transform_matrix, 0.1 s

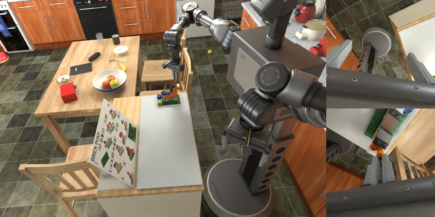R 324 -475 189, 0 0 -100, 56 -83 0, 8. L 351 339 462, 0 0 -100, 64 -77 0, 110. Base. Camera 656 679 1078, -14 -71 -69, -96 27 -8
right matrix: 0.829 0.559 0.000 0.324 0.559 -0.829 -0.001 -0.475 -0.001 0.001 -1.000 0.189; gripper: 0.008
left matrix: 0.771 0.637 -0.003 0.351 0.637 -0.771 -0.002 0.339 -0.004 -0.001 -1.000 0.462; gripper: 0.110
base: 0.000 0.000 0.000

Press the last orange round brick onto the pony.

right matrix: 0.829 0.559 0.000 0.324 0.559 -0.829 -0.002 -0.475 0.000 0.002 -1.000 0.181; gripper: 0.000
left matrix: 0.770 0.637 -0.003 0.351 0.637 -0.770 -0.002 0.339 -0.004 0.000 -1.000 0.462
